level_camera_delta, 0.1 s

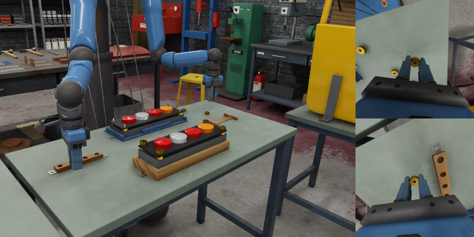R -299 474 837, -1 100 -1, -54 0 84, 22. L 194 468 1554, 1 100 0, 95 -1 32, 24. Base. Camera 525, 1 35 94, 100 -3 0

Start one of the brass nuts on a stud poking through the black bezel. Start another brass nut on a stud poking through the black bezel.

R509485529500488500494 L473483469500483501490 B500500500
